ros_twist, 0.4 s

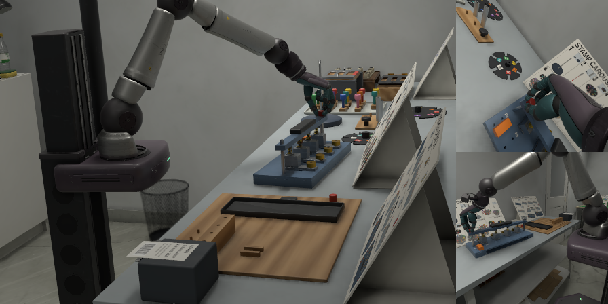R 581 336 127, 9 -1 -100, 96 28 9, 4, tips 17 36 124, 24 54 124, 1 56 124, -10 43 56, -22 42 51. Base. Camera 717 -1793 568, -19 95 -25, 98 18 -6

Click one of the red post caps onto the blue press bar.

twist: {linear: {x: 0.000, y: -0.001, z: 0.004}, angular: {x: 0.00, y: 0.00, z: 0.00}}
gripper: {position: 0.000}
thumb: {thumb_x: 0.000, thumb_y: 0.000, thumb_z: 0.000}
index: {index_x: 0.000, index_y: 0.000, index_z: 0.000}
middle: {middle_x: 0.000, middle_y: 0.000, middle_z: 0.000}
ring: {ring_x: 0.000, ring_y: 0.000, ring_z: 0.000}
little: {little_x: 0.000, little_y: 0.000, little_z: 0.000}
cmd_vel: {linear: {x: 0.000, y: 0.000}, angular: {z: 0.000}}
